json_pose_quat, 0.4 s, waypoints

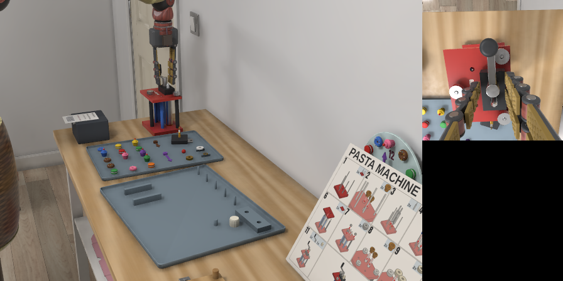R 817 172 184, -2 0 -100, 98 -21 -2, 36. Base. Camera -209 -1566 745, 54 76 -37, 81 -58 -1
{"arm": {"position": [0.817, 0.172, 0.184], "rotation": [0.006, -0.777, -0.629, 0.005], "gripper": 0.036}, "base": [0.000, 0.000, 0.000]}

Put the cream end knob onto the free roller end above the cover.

{"arm": {"position": [0.815, 0.169, 0.211]}}
